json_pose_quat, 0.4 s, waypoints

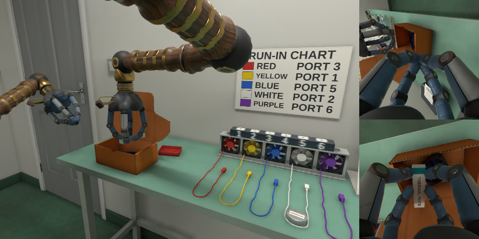R 579 71 134, -1 0 -100, 84 54 -1, 38, tips 0 -29 178, 28 0 178, 0 28 178, -28 -1 178. L 564 365 168, -1 -82 -57, -70 41 -58, 1, tips 0 12 178, 13 2 179, 0 -8 178, -13 2 179. Base. Camera -36 -491 416, 85 46 -25, 47 -88 0
{"right": {"position": [0.579, 0.071, 0.134], "rotation": [0.005, -0.480, -0.877, 0.005], "gripper": 0.038, "thumb": [0.000, -0.029, 0.178], "index": [0.028, 0.000, 0.178], "middle": [0.000, 0.028, 0.178], "ring": [-0.028, -0.001, 0.178]}, "left": {"position": [0.564, 0.365, 0.168], "rotation": [0.181, 0.335, -0.821, 0.426], "gripper": 0.001, "thumb": [0.000, 0.012, 0.178], "index": [0.013, 0.002, 0.179], "middle": [0.000, -0.008, 0.178], "ring": [-0.013, 0.002, 0.179]}, "base": [0.000, 0.000, 0.000]}

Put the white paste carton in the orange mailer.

{"right": {"position": [0.592, 0.150, 0.125], "rotation": [0.005, -0.388, -0.921, 0.007], "gripper": 0.023, "thumb": [0.000, -0.023, 0.175], "index": [0.019, -0.006, 0.173], "middle": [-0.005, 0.019, 0.174], "ring": [-0.018, 0.003, 0.174]}, "left": {"gripper": 0.000, "thumb": [0.000, 0.010, 0.176], "index": [0.008, 0.002, 0.176], "middle": [0.001, -0.004, 0.176], "ring": [-0.009, 0.003, 0.177]}}
